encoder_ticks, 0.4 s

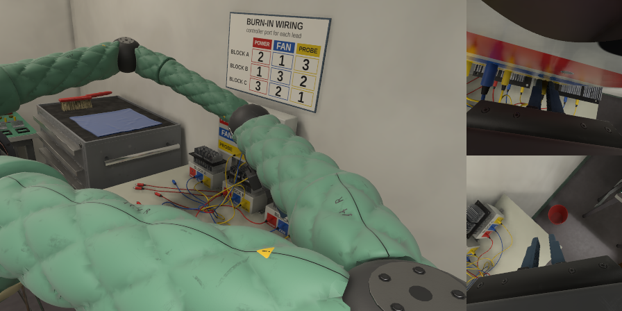R joints 119 75 -115 136 -108 89 -85, 597 -402 1088, 35 -24 -91, -57 -82 0, 20. L joints 102 15 -109 92 -109 69 -94, 873 -109 1007, 48 2 -87, 4 -100 0, 11. Torso joints 682. Base. Camera 69 -782 1476, 64 66 -39, 74 -67 6
3405,2903,740,3598,821,3063,1079,20,3206,2214,806,3095,802,2831,981,11,682,0,0,2048

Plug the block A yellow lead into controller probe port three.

3406,2904,741,3600,821,3064,1080,19,3207,2215,806,3098,799,2831,984,21,682,0,0,2048
